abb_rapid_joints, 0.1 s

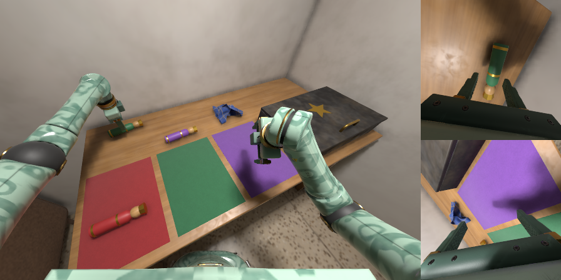R joints 39 21 -32 131 125 164 59, 474 -163 142, 50 -1 -87, -87 0 -50, 110. L joints 70 31 -35 50 74 -108 -21, 656 419 72, 16 11 -98, 83 52 20, 54. Torso joints 276. Base. Head 0 50. Camera 169 0 527, 64 0 -77, 0 -100 0
T_ROB_R: MoveAbsJ [39.3,20.7,-31.9,130.9,124.8,163.9,58.8], vmax, fine, tool0;
T_ROB_R: g_MoveTo 110.0;
T_ROB_L: MoveAbsJ [69.6,31.1,-35.4,50.0,73.9,-108.3,-21.2], vmax, fine, tool0;
T_ROB_L: g_MoveTo 54.3;
Set_torso [276.3];
Set_base [0.0,0.0,0.0];
Set_head [-0.1,50.0];

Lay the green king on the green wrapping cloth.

T_ROB_R: MoveAbsJ [39.3,20.8,-32.0,130.9,124.8,164.1,58.8], vmax, fine, tool0;
T_ROB_L: MoveAbsJ [73.1,28.6,-36.2,41.4,70.7,-103.3,-26.6], vmax, fine, tool0;
Set_base [0.1,-0.1,0.0];
Set_head [-0.2,50.0];
